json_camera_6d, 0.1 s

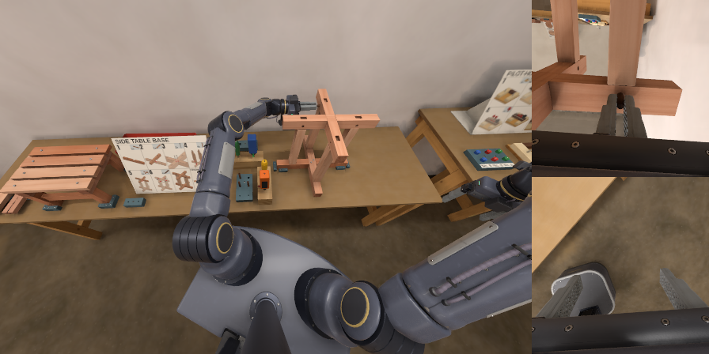R 648 99 575, 0 51 86, 81 50 -30, 98. L 219 -328 819, 100 -4 2, -4 -86 50, 9. Base. Camera 857, 0 -51 -86
{"right": {"position": [0.648, 0.099, 0.575], "rotation": [0.585, -0.699, 0.412, 0.811, 0.504, -0.296], "gripper": 0.098}, "left": {"position": [0.219, -0.328, 0.819], "rotation": [0.001, 0.503, 0.864, -0.043, -0.863, 0.503], "gripper": 0.009}, "base": [0.000, 0.000, 0.000]}

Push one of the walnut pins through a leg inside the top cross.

{"right": {"position": [0.648, 0.099, 0.575], "rotation": [0.585, -0.699, 0.412, 0.811, 0.504, -0.295], "gripper": 0.098}, "left": {"position": [0.219, -0.327, 0.819], "rotation": [0.000, 0.504, 0.864, -0.043, -0.863, 0.504], "gripper": 0.000}, "base": [0.000, 0.000, 0.000]}
